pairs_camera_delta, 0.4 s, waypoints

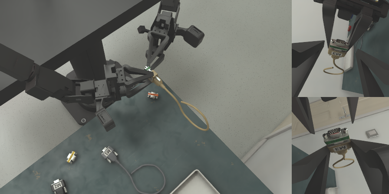R 8 -46 630, 98 -16 8, 2 -36 -93, 33. L 13 -85 648, -28 89 -36, -6 36 93, 52. Camera 1501, 4 -39 -92

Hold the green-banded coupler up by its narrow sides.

R: position x=+4 y=+2 z=-1 rotation rx=+0.9 ry=-4.2 rz=-4.5 grip=-4 | L: position x=+17 y=-51 z=-2 rotation rx=-0.3 ry=+0.0 rz=+0.0
